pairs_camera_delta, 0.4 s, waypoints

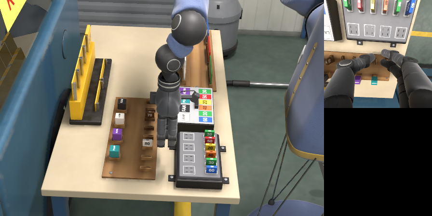R 13 85 1520, -3 81 59, -2 58 -81, 15, tips 0 -20 176, 15 18 178, -15 18 178. Camera 1067, 3 -81 -59

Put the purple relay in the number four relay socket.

position x=-143 y=-46 z=+76 rotation rx=+0.2 ry=+0.3 rz=+0.8 grip=+1 thumb thumb_x=+0 thumb_y=+0 thumb_z=+0 index index_x=+0 index_y=+0 index_z=+0 middle middle_x=+0 middle_y=+0 middle_z=+0
